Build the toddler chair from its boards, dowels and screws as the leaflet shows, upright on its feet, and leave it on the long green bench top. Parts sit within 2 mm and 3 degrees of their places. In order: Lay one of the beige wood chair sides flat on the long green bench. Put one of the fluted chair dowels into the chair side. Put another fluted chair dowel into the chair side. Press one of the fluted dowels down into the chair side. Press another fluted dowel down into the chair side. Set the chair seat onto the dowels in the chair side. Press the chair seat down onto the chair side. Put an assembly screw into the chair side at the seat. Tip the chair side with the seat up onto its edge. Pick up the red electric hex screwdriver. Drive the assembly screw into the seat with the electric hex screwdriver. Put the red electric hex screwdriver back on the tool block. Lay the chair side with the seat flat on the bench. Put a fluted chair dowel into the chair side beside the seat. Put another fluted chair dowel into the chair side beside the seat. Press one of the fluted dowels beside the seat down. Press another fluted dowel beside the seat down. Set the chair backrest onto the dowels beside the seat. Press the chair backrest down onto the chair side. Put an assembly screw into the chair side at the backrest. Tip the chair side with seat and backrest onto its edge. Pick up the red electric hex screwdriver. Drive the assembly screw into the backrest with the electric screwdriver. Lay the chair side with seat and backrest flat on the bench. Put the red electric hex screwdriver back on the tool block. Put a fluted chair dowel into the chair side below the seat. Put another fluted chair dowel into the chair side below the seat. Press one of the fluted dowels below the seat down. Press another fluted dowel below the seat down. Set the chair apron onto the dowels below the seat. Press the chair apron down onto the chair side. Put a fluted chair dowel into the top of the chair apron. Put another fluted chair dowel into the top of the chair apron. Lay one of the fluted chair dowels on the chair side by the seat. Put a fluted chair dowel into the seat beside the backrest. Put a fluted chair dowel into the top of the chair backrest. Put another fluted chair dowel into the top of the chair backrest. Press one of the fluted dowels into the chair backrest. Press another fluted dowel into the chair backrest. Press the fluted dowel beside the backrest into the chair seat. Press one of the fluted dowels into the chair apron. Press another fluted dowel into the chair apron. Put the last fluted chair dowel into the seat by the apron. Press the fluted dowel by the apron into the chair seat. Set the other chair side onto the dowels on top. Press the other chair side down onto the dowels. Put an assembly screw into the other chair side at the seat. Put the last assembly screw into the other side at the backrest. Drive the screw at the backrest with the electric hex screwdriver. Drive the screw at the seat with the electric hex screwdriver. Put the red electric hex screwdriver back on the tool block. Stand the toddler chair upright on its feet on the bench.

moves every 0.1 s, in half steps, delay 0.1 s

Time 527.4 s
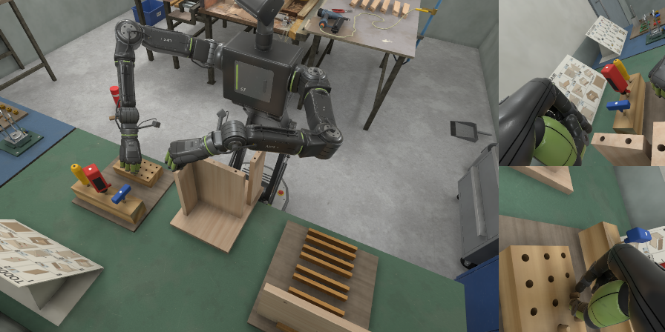C551 R397728423476596490535499406001t515535624i516558625m506544575r490541566l479540559e397629505 L454667384462592504592537512000t521456581i518453624m506457574r491460566l478461560e567651397

Rt500504500i500496500
Rt500502500i500498500
Rt501503499i501496499m500500499r500500499
Rt501505498i501494498m500500497r500500497l500500497
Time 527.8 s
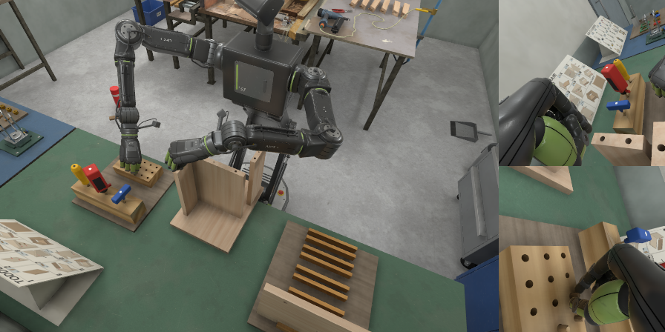C551 R397728423476596490535499406000t515537625i516557626m506544575r490541566l479540559e397629505 L454667384462592504592537512000t521456581i518453624m506457574r491460566l478461560e567651397

Rt501507498i501493498
Rm500500497r500500497
Rm500500497r500500497l500500498
Rm500500497l500500498
